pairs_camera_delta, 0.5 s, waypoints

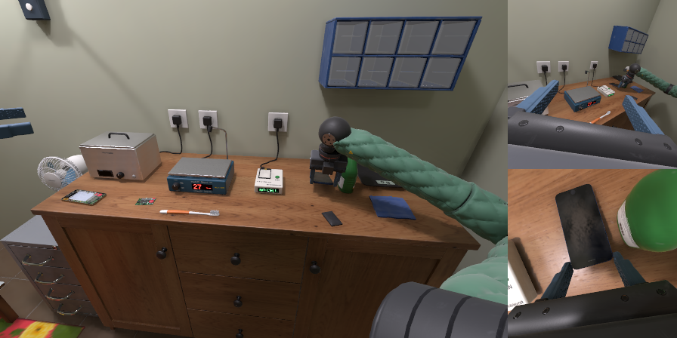R 245 43 806, 6 72 69, 97 11 -20, 70. L -463 -97 454, 70 -28 66, 71 38 -59, 110. Camera 472, 0 -88 -48

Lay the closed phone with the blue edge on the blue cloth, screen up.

R: position x=-3 y=+0 z=+0 rotation rx=+0.1 ry=+0.0 rz=+0.0 grip=-17 | L: position x=+0 y=+0 z=+0 rotation rx=+0.1 ry=+0.0 rz=+0.0
